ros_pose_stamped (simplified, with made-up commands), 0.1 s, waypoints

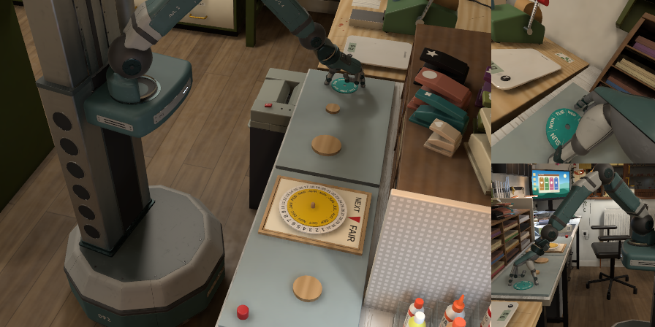R 548 400 24, -8 27 -96, 96 28 0, 66, tips 15 -8 124, 15 102 125, 6 44 74. Camera 853 -1060 1002, -30 68 -67, 92 40 0
pose: {position: {x: 0.5480, y: 0.3998, z: 0.0242}, orientation: {x: -0.594, y: -0.792, z: -0.086, w: 0.113}}
gripper: {position: 0.0658}
thumb: {thumb_x: 0.0155, thumb_y: -0.0080, thumb_z: 0.1241}
index: {index_x: 0.0152, index_y: 0.1016, index_z: 0.1248}
middle: {middle_x: 0.0063, middle_y: 0.0440, middle_z: 0.0737}

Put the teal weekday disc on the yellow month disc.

pose: {position: {x: 0.5480, y: 0.3996, z: 0.0234}, orientation: {x: -0.594, y: -0.791, z: -0.091, w: 0.111}}
gripper: {position: 0.0462}
thumb: {thumb_x: 0.0155, thumb_y: 0.0050, thumb_z: 0.1241}
index: {index_x: 0.0152, index_y: 0.0876, index_z: 0.1248}
middle: {middle_x: 0.0063, middle_y: 0.0440, middle_z: 0.0738}
